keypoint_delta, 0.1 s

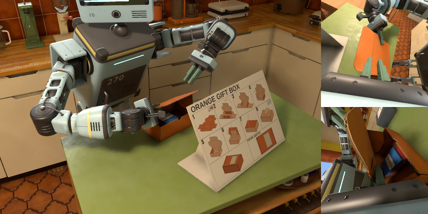R -27 641 1070, 43 27 86, 33 84 -43, 8. L 104 547 1124, -60 70 -38, -58 -6 81, 16. Base. Camera 762, -1 51 86, 100 2 0

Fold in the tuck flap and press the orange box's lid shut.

R500501500501503498498496501 L499501500501500500501500500 B500500500
